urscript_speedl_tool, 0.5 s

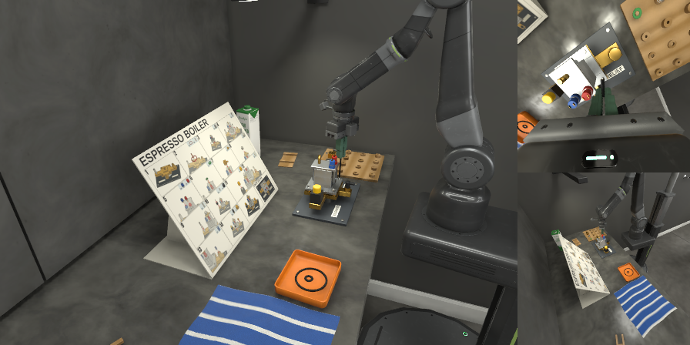R 253 504 1077, 1 100 0, 77 -1 63, 4. Base. Camera 664, -2 46 89, 100 4 0

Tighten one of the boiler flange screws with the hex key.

speedl(in_tool([-0.003, -0.003, -0.009, 0.00, 0.00, 0.00]), a=5)
rq_move(255)
set_base([0.000, 0.000, 0.000])
